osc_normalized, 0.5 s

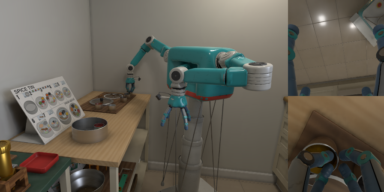R 200 -665 58, -1 0 -100, 78 62 -1, 16, tips 0 -14 123, 15 0 123, 0 15 123, -15 0 123. L 375 309 148, 0 0 -100, 0 -100 0, 126, tips 0 73 123, 73 0 123, 0 -73 123, -73 0 123. Base. Camera 890 1013 492, -43 -87 -26, -90 44 2

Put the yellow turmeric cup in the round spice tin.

[0.000, -0.001, -0.025, 0.000, 0.000, 0.000, 1.00, 0.000, 0.048, 0.001, -0.042, 0.000, 0.002, 0.000, -0.013, -0.002, 0.044, 0.000, 0.003, 0.000, 0.000, 0.000, 0.000, 0.000, 0.000, -1.00, 0.000, 0.000, 0.000, 0.000, 0.000, 0.000, 0.000, 0.000, 0.000, 0.000, 0.000, 0.000, -0.006, 0.000, 0.000]
